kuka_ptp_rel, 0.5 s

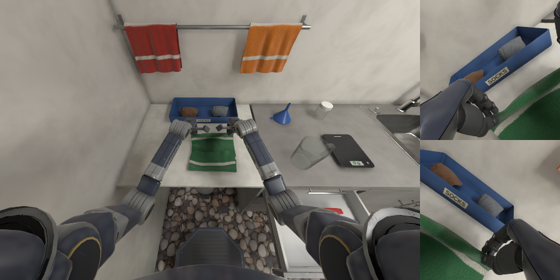R joints 11 31 -31 76 5 -58 21, 634 -109 346, 16 8 -98, 99 4 16, 0, tips 16 38 125, 22 54 127, 7 50 127, -12 47 121, -28 49 109. L joints 8 31 -31 76 2 -58 25, 628 86 345, 16 -7 -98, -99 4 -16, 1, tips 15 -37 125, 22 -52 126, 4 -53 126, -13 -47 122, -28 -49 109. Torso joints 711. Base. Head 0 52. Camera 110 0 943, 61 0 -79, 0 -100 0

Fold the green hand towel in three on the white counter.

R: PTP_REL {A1 0.97, A2 -3.46, A3 -0.11, A4 7.07, A5 -2.77, A6 -1.66, A7 0.64}
L: PTP_REL {A1 1.09, A2 -3.49, A3 -0.19, A4 7.04, A5 -2.02, A6 -1.36, A7 -0.11}
L: GRIP(0.0)
